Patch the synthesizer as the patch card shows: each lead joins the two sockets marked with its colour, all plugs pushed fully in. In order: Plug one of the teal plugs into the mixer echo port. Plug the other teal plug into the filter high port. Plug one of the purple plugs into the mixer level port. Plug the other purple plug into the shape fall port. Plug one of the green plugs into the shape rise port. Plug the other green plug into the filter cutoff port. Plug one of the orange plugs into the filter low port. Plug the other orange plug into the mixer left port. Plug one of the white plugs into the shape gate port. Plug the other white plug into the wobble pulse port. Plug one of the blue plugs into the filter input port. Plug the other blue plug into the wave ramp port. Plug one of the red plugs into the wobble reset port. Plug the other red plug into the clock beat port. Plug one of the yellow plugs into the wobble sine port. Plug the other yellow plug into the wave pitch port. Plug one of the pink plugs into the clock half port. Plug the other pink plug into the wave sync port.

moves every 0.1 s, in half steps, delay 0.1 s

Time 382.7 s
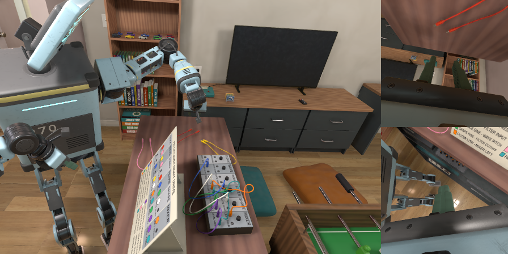C534 R407654400533585541578500438000e328621332 L513663521501577564400500502036e475587544

L513548513500538500500
L517560516500550498500
L518568518500556500500
L519570516500556500500
L519566515498554500500e498502502
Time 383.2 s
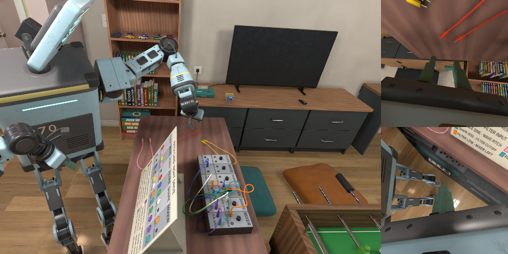C534 R407654400533585541578500438000e328621332 L518679525528577558410499544036e474585544

L516558512498548500500
L510544510500538500500
L507532508500526500500
L506516501500514500500
L502504500
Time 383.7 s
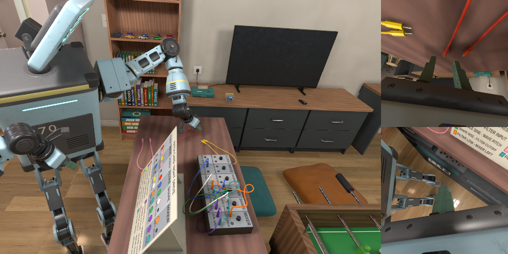C534 R407654400533585541578500438000e328621332 L521692528546577544432499573036e475586543

hold
hold
L500502500498500500482
L500504500498500498500
L500508500
